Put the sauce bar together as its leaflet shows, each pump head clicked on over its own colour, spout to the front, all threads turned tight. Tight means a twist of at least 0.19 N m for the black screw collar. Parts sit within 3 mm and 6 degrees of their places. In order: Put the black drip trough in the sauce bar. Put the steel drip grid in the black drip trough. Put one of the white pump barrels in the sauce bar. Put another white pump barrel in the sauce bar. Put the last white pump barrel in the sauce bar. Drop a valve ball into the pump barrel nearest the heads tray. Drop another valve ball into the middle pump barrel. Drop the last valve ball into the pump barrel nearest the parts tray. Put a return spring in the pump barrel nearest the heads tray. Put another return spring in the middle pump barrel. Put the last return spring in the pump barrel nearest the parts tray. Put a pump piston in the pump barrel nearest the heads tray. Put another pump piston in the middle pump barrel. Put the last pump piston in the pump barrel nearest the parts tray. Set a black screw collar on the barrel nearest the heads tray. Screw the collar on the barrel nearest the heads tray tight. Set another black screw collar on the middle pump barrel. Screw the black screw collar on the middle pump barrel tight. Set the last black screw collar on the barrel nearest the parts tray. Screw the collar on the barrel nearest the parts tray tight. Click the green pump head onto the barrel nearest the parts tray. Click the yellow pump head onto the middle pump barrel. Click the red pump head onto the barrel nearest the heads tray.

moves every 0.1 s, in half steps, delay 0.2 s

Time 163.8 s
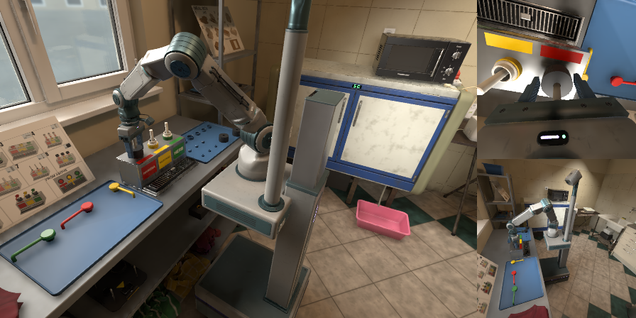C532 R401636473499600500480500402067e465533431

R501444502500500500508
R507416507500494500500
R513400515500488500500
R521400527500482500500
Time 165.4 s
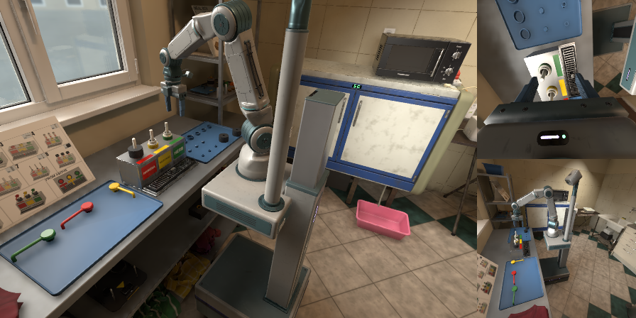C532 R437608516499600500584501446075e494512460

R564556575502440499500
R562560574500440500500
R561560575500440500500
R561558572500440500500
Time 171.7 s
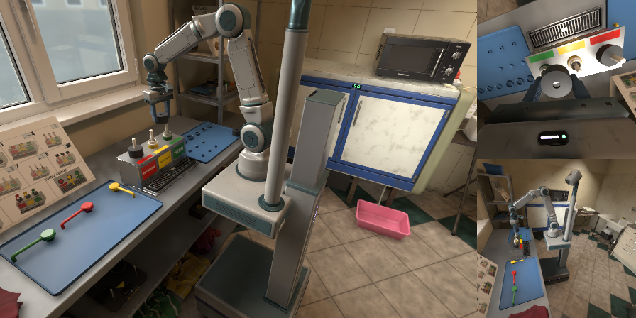C532 R418612501500600501449500414055e493514479

R485506481498478501500e493508522
hold
hold
hold
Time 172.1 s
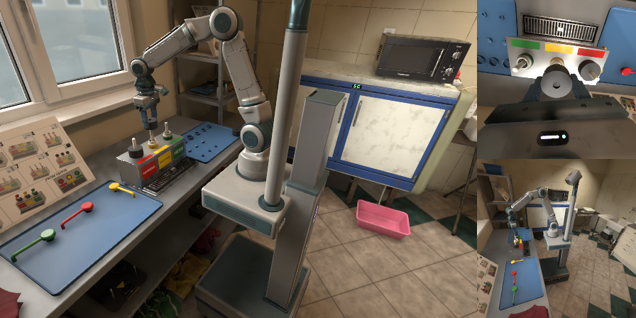C532 R412614494500600500474500403055e490516482

R498522501
R497544499
R497548499
R499538498
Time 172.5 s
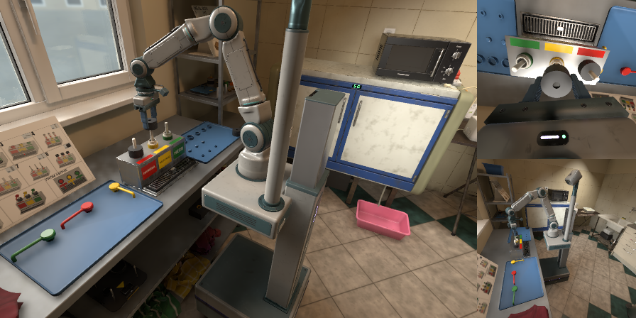C532 R412615494500600500474500404055e489516482

R500528500
R500526500
R500536500
R500544500e482514520
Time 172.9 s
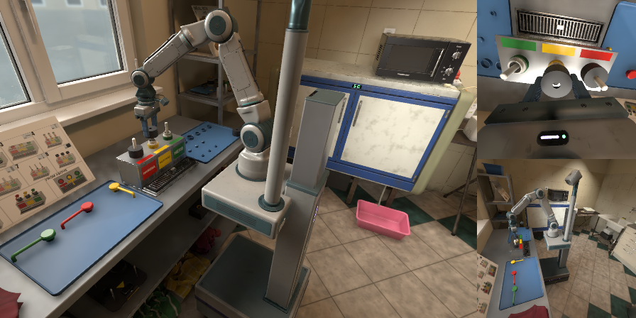C532 R412624494500600500474500404055e485518485

R500538500
R501526502500508500500
R500512500500546500500
R500504500500588500500
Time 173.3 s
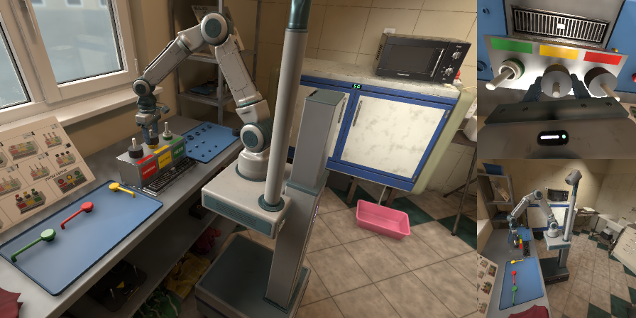C532 R412633494500600500473500404055e481521488

R500504500500608500500
R500504500500612500500
R500504500498614501500
R500504500498614501500
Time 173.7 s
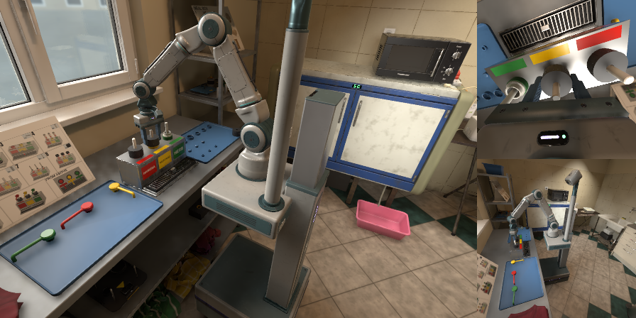C532 R412634494500600501421500438055e480521483

R500504500498612501500
R499504498500612500500
R499504498500614500500
R499504498498614501500
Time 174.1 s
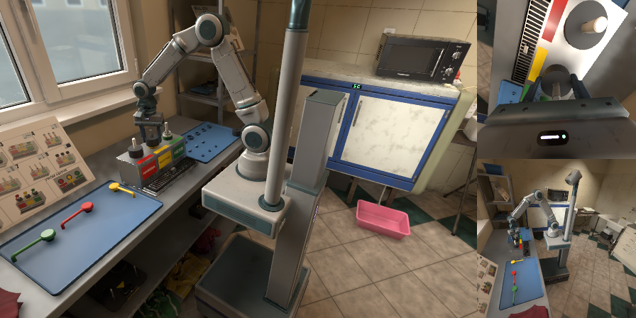C532 R412634494500600501400500507055e479520479

R500504500498614501500
R500504500500614500500e489502469
R500504500500612500500
R499504498500612500500
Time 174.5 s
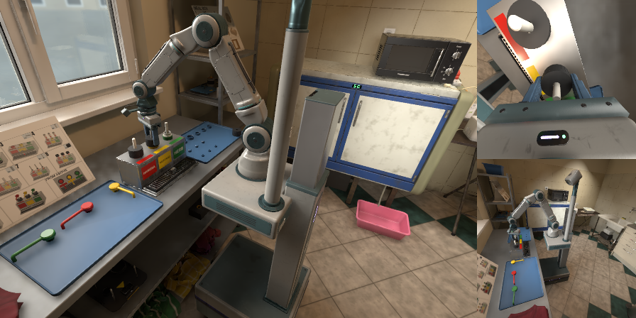C532 R412634494500600500439500579055e477520474

R499504498500614500500
R499504498500614500500
R499504498500614500500
R500504500500614500500
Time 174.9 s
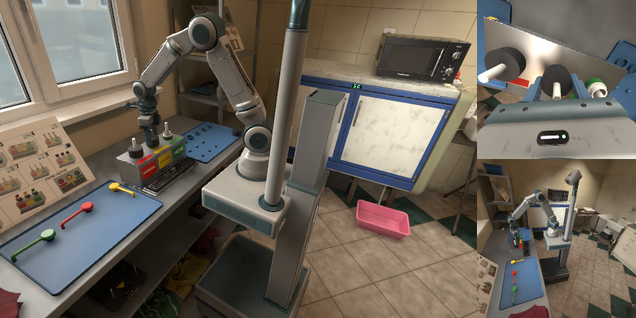C532 R412634494500600500528500596055e475521467

R500504500500612500500
R500504500500612500500
R499506498500614500500e485508464
R499506498500614500500
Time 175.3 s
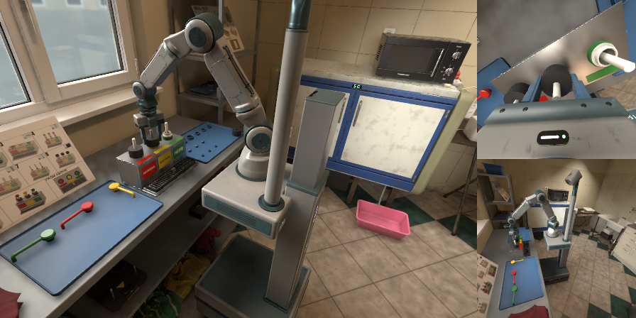C532 R412634494500600500590500544055e473521461

R499506498500614500500
R499506498500612500500
R499506498500612500500
R500506500500614500500
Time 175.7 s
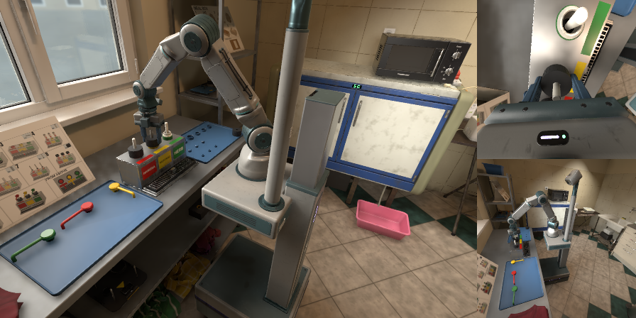C532 R412634494500600500596500472055e471523456

R500506500500614500500
R499506498500614500500e481522458
R499506498500614500500
R499506498500604500500
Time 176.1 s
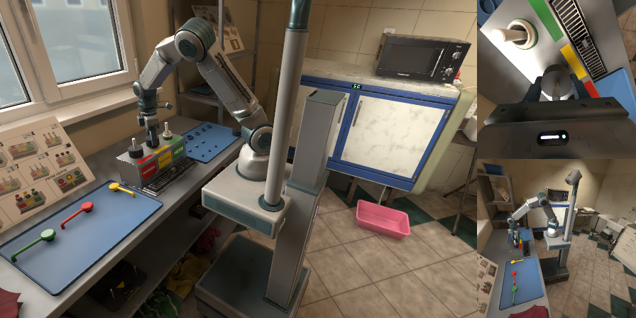C532 R412634494499600500534500406055e467526446

R499506498500566500500
R499506498500526500500
hold
hold
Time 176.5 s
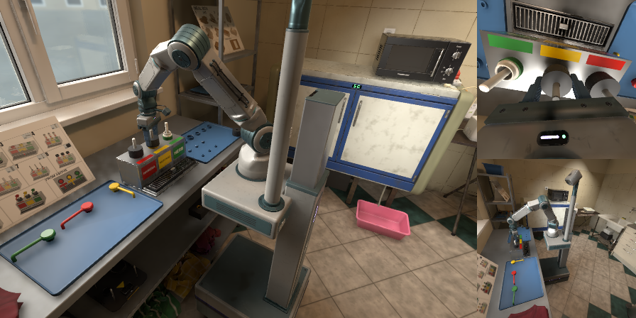C532 R412634494499600500476500403055e465529441

R499506498500500500511
hold
hold
hold
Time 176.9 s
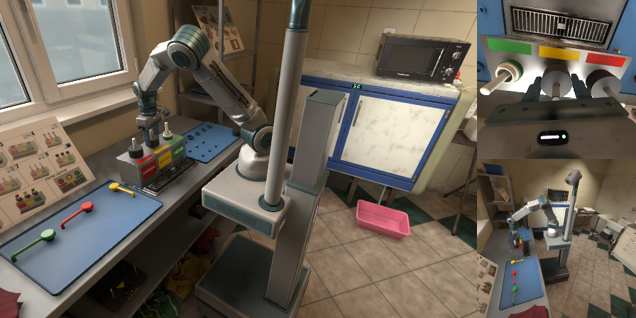C532 R412635494500600500474500404066e465530441

R501498502500492500500
R500498500500452500500
R500500500500412500500
R501500502500392500500
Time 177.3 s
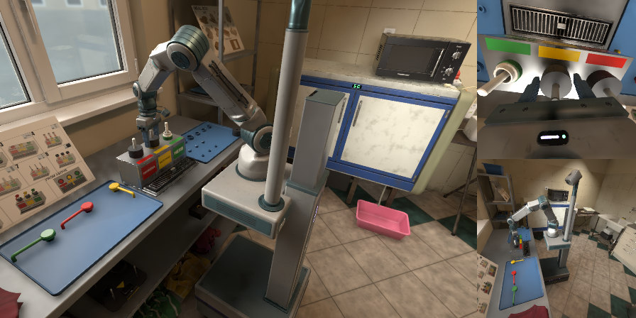C532 R412635494500600501476500403066e465529441

R500500500500388500500
R500498500500388500500
R500498500500388500500
R500500500499390498500
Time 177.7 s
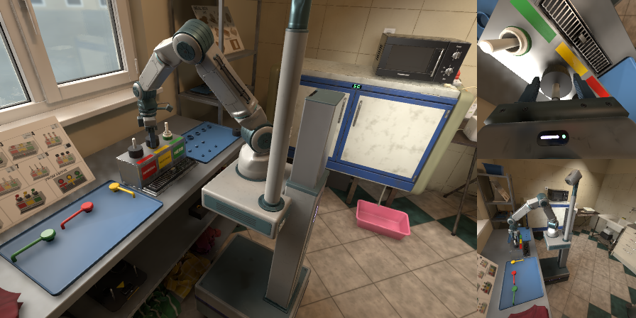C532 R412635494499600500556501417066e469525451

R500500500500390500500e509492528
R500500500500388500500
R500498500500388500500
R501498502500388500500
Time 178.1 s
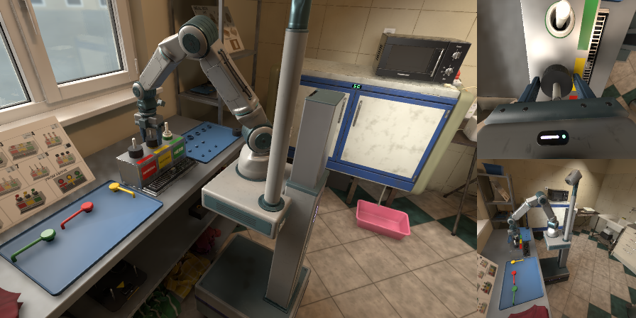C532 R412635494500600500597500476066e471523456

R501500502500388500500
R500500500500388500500
R500500500499390498500
R500500500499390498500
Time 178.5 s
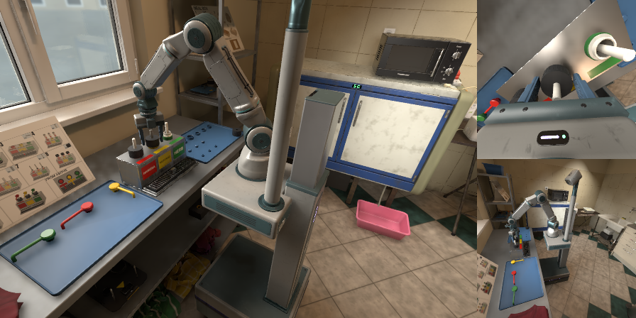C532 R412635494500600500583500556066e473521463

R500500500500388500500
R500500500501388502500
R500500500500388500500
R500500500500388500500e505500518
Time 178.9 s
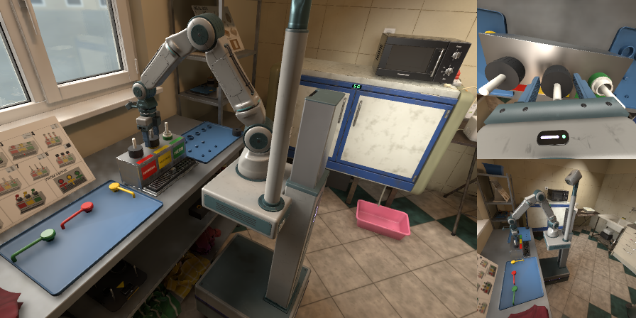C532 R412635494500600500514500599066e475521469

R501500502500388500500
R502500499500390500500
R501498502500390500500
R500500500500388500500
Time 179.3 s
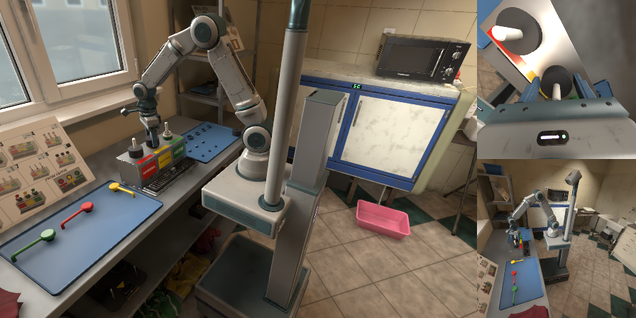C532 R412635494500600500428500569066e477520475

R500500500500388500500
R500500500500388500500
R500500500500388500500
R500500500501388502500
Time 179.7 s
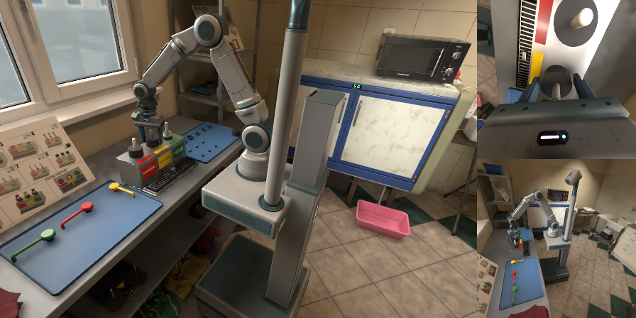C532 R412635494500600500400500503066e478521479

R500500500501388502500
R500500500500390500500
R501500502500396500500
R499500503500434500500
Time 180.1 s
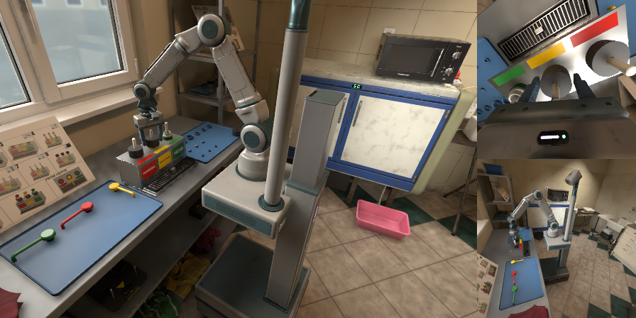C532 R412635494500600501439500421066e480522487

Re504504517
hold
hold
hold
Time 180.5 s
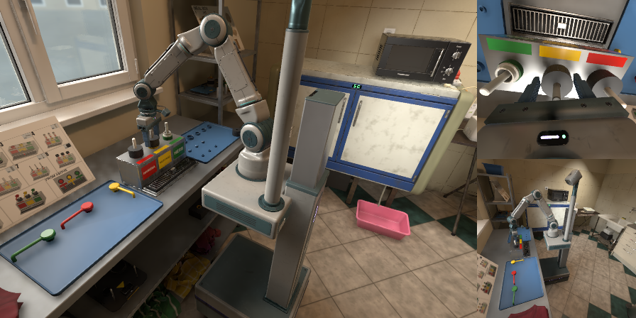C532 R412635494500600501474500403066e481522490

R502500499500500500460
R500500500500500500460
R500498500500500500460
R500498500500500500490
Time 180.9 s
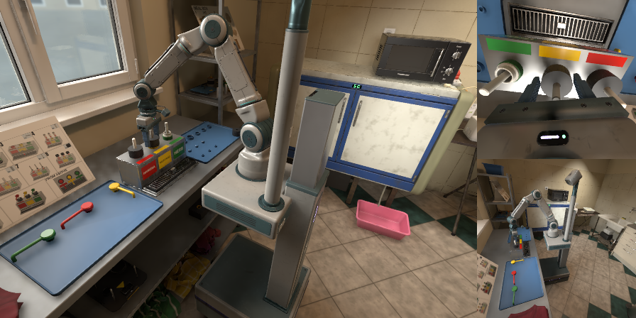C532 R412635494500600501474500403064e481522491

R500500500500526500490
R500500500500570500490
R500500500500600500500
R500500500498610501500
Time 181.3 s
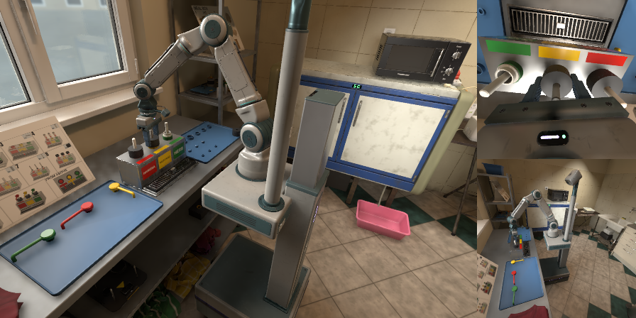C532 R412635494500600501467500406055e481522490

R500500500498612501500
R500500500498612501500
R500500500500612500500
R500500500498612501500
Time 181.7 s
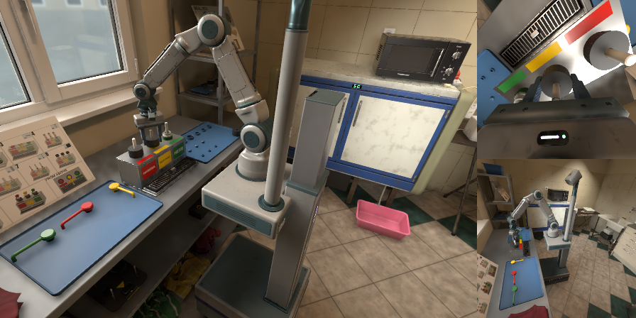C532 R412635494500600501410500457055e480521484

R500500500498612501500
R500500500500612500500
R500500500500612500500
R500500500500612500500
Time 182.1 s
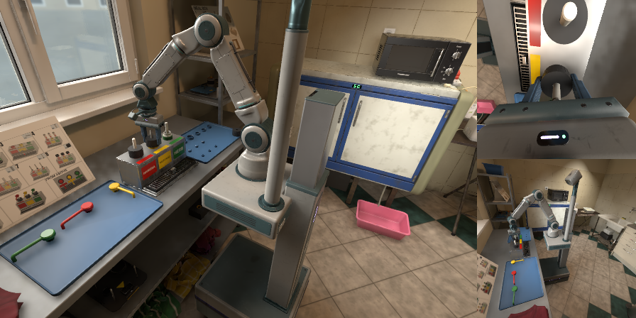C532 R412635494500600500408500538055e478521479

R500500500500612500500
R500500500500612500500e491500470
R500500500500612500500
R500500500500610500500
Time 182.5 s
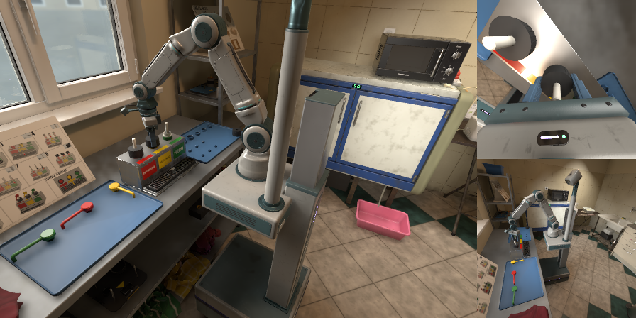C532 R412635494501600500467500594055e476521474

R500500500500610500500
R500500500500612500500
R500500500500612500500
R500502500500612500500
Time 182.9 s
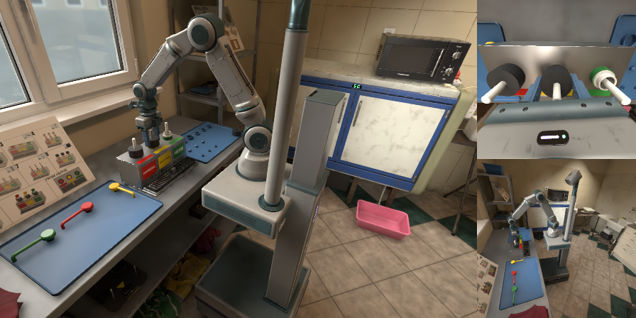C532 R412635494500600500556500583055e474521467

R500502500500612500500
R500502500500612500500
R500502500500612500500
R500502500500612500500e487510463
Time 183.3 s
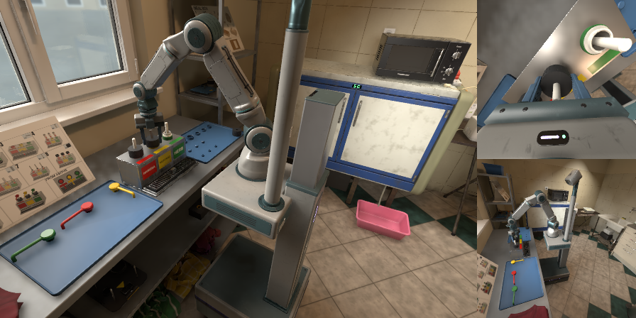C532 R412635494500600500597500524055e473522462

R500502500500612500500
R500502500500612500500
R500502500500612500500
R500502500500612500500
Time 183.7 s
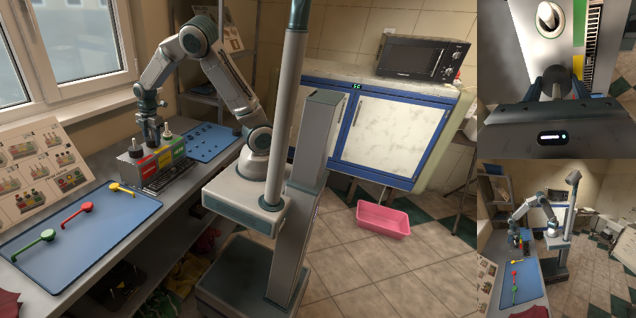C532 R412635494500600500582500443055e470523455

R500502500500612500500
R500502500500612500500
R500502500500586500500
R500502500500542500500
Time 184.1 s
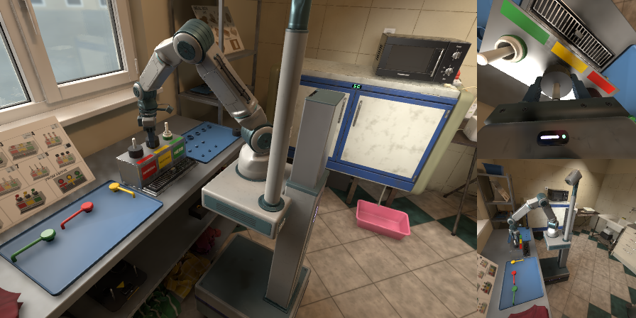C532 R412635494499600500513500401055e468526448

hold
hold
R500502500500500500511
hold
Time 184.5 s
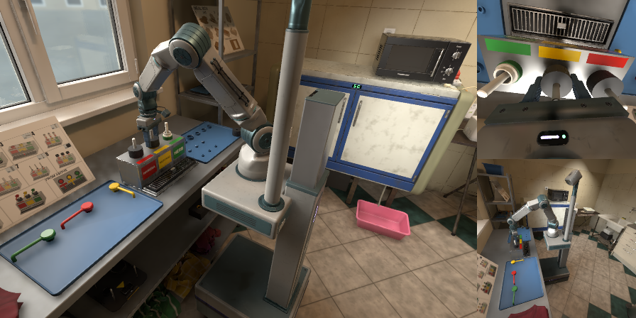C532 R412635494499600500473500404055e466528444

hold
hold
R500498500500492500500
R500498500500452500500
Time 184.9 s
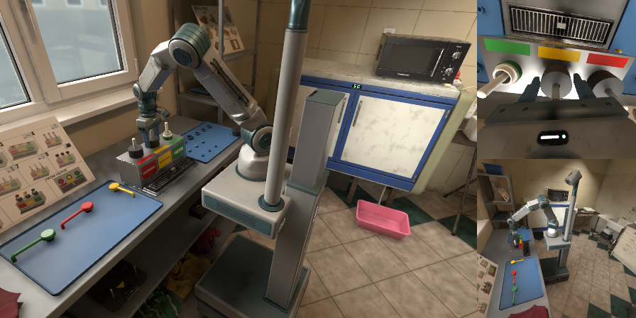C532 R412636494500600500473500404066e466528444

R501500502500410500500
R501500502500392500500
R500500500500390500500
R500498500500388500500
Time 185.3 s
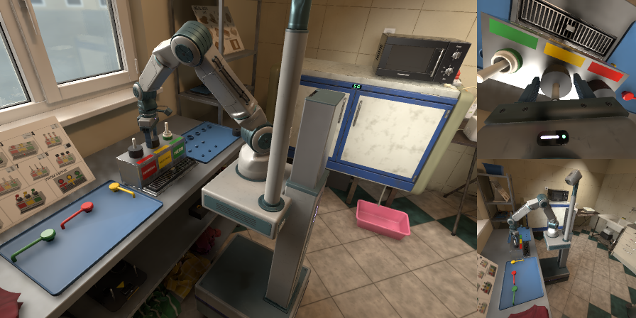C532 R412636494500600500508500400066e467527447

R500498500499388498500
R500498500500388500500
R500500500500388500500
R500500500500388500500e508494526
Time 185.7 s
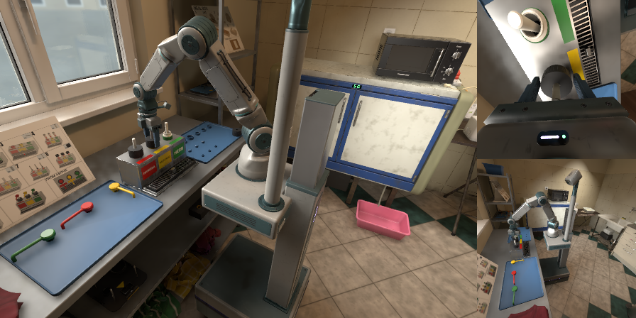C532 R412635494500600500579500439066e470524455

R500500500500390500500
R500500500500390500500
R501500502499388498500
R501500502499388498500
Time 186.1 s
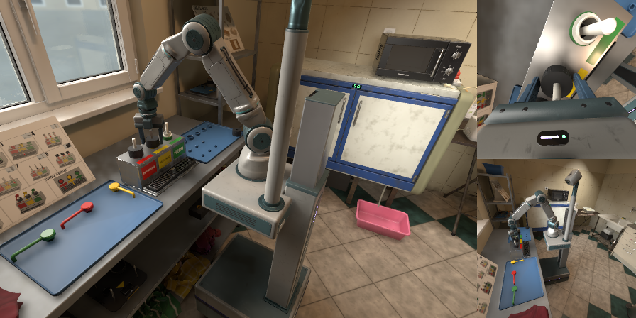C532 R412636494500600500596500528066e473522463

R500500500500388500500
R500500500500388500500
R500500500500388500500
R500498500500388500500
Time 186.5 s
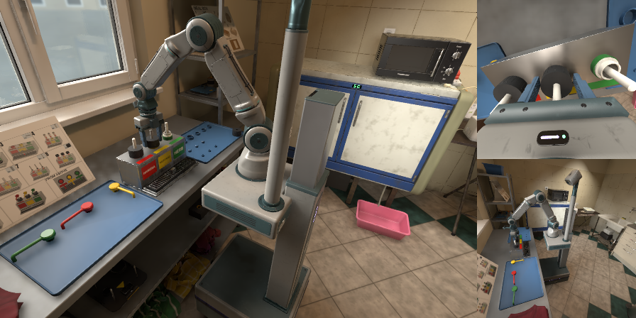C532 R412636494500600500553500585066e474521468

R503498501500390500500
R501500502500390500500
R500500500500388500500
R500500500500388500500e505500518
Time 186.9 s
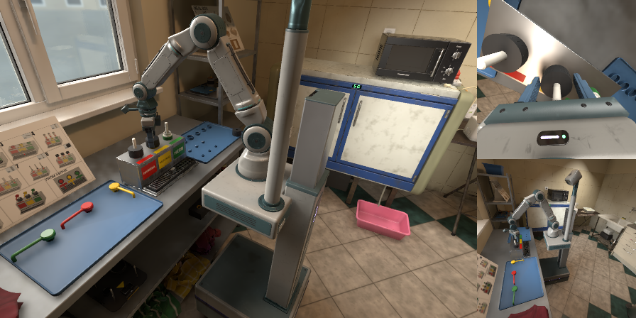C532 R412635494500600500472500596066e476521474

R500500500500388500500
R500500500500388500500
R501500502500388500500
R501500502500388500500
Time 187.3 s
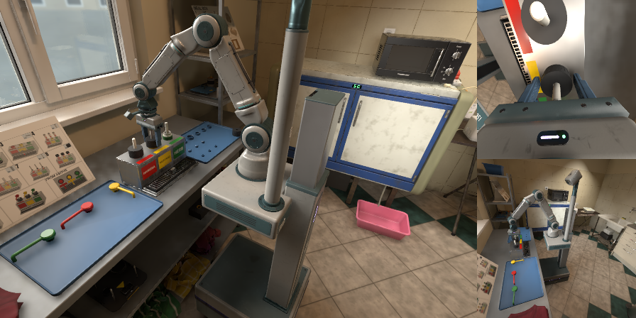C532 R412636494500600501406500534066e478521480

R500500500500390500500
R500500500500390500500
R500500500500388500500
R500500500500388500500
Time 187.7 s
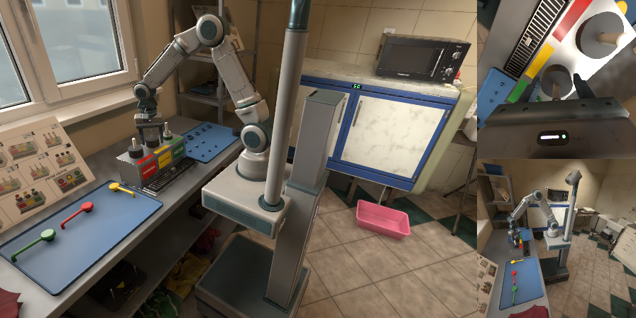C532 R412636494500600501412500453066e480522486

R498498501498396501500
R500498500498436501500
R500500500500478500500
R502500499500496500500
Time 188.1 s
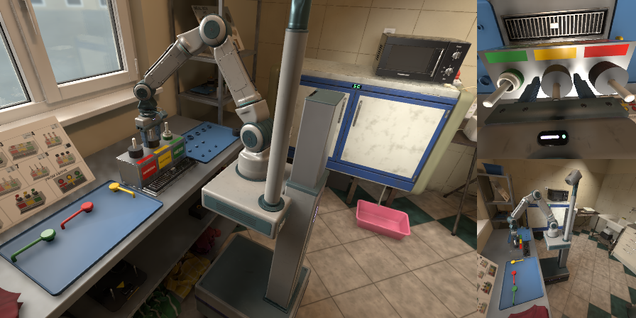C532 R412635494500600500470500405066e481523492

R500500500
hold
R500500500500502500460
R500500500500500500460
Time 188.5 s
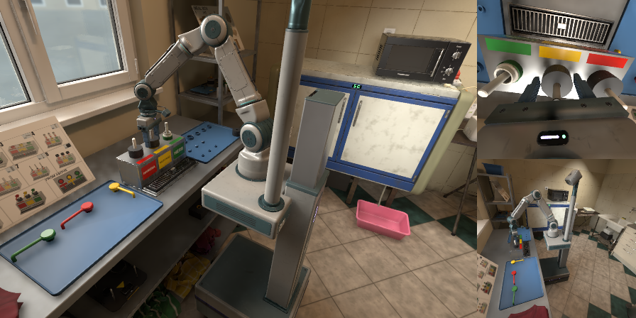C532 R412635494500600500474500403066e481523492

R500500500500500500460
R501500502500500500490
R501500502500508500490
R501500502500546500490
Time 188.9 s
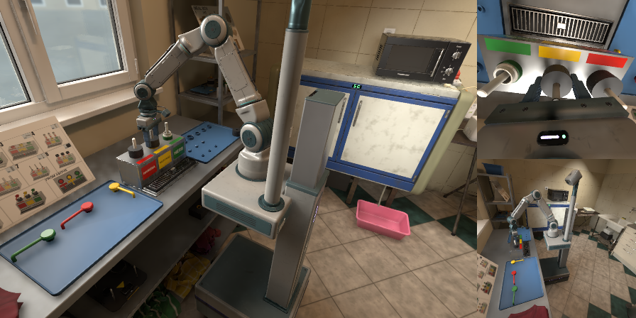C532 R412635494500600500474500403055e481523492

R501500502500588500500
R501500502500610500500
R501500502500614500500e490494464
R500502500499612498500
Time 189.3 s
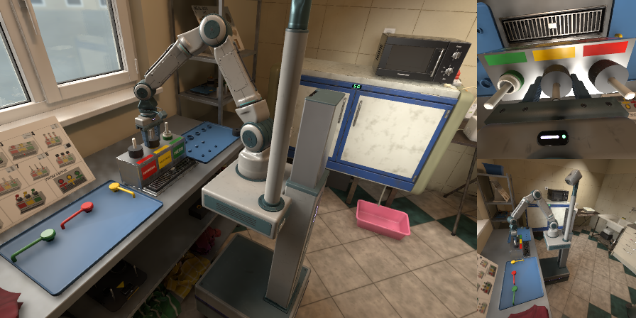C532 R412636494500600500436500423055e480522488

R500502500499612498500
R500502500499612498500
R500502500499612498500
R500502500499612498500
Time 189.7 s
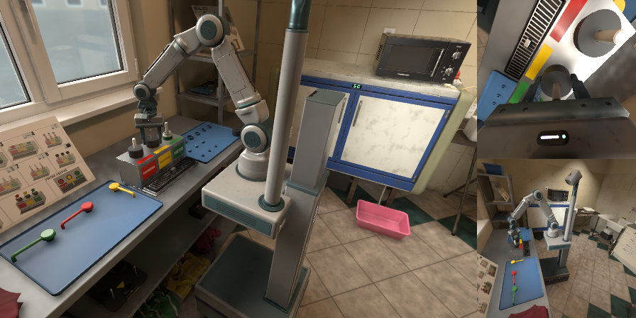C532 R412636494500600501400500497055e478521481

R500502500499612498500
R500502500499612498500
R500502500500612500500
R500502500500612500500
